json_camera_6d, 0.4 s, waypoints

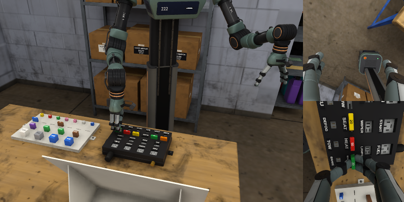R -149 116 1077, -3 90 42, -26 40 -88, 4, tips 0 -11 145, 12 10 146, -12 10 146. L 571 -91 1160, -2 87 49, -97 10 -22, 126, tips 0 75 145, 12 -74 147, -12 -74 147. Base. Camera 678, 1 -87 -48
{"right": {"position": [-0.149, 0.116, 1.077], "rotation": [0.966, 0.138, -0.218, -0.256, 0.403, -0.879], "gripper": 0.004, "thumb": [0.000, -0.011, 0.145], "index": [0.012, 0.010, 0.146], "middle": [-0.012, 0.010, 0.146]}, "left": {"position": [0.571, -0.091, 1.160], "rotation": [0.244, 0.475, -0.845, -0.970, 0.105, -0.221], "gripper": 0.126, "thumb": [0.000, 0.075, 0.145], "index": [0.012, -0.074, 0.147], "middle": [-0.012, -0.074, 0.147]}, "base": [0.000, 0.000, 0.000]}

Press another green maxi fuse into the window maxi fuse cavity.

{"right": {"position": [-0.150, 0.122, 1.081], "rotation": [0.966, 0.138, -0.219, -0.256, 0.406, -0.877], "gripper": 0.000, "thumb": [0.000, 0.010, 0.134], "index": [0.012, -0.006, 0.138], "middle": [-0.012, -0.007, 0.138]}, "left": {"position": [0.570, -0.091, 1.160], "rotation": [0.244, 0.474, -0.846, -0.970, 0.105, -0.221], "gripper": 0.126, "thumb": [0.000, 0.075, 0.145], "index": [0.012, -0.074, 0.147], "middle": [-0.012, -0.074, 0.147]}, "base": [0.000, 0.000, 0.000]}
